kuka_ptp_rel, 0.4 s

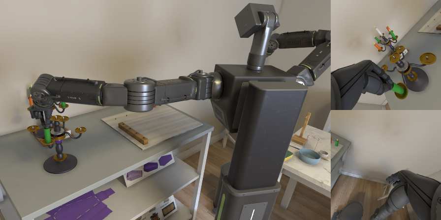R joints -9 128 16 118 99 -47 46, 482 -300 1185, 0 0 -100, 100 0 0, 81, tips 13 -10 103, 18 89 104, 3 90 105, -11 90 102, -24 88 86. L joints 80 127 -89 61 126 -61 -49, 97 781 1068, 0 0 -100, -91 -41 0, 0, tips 13 -33 105, 20 -42 105, 5 -43 105, -8 -35 47, -18 -35 43. Torso joints 768. Base. Camera -803 594 1543, 87 -25 -42, -24 -97 9

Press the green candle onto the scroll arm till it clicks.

L: PTP_REL {A1 0.27, A2 0.61, A3 -0.47, A4 1.10, A5 -0.14, A6 0.53, A7 0.25}
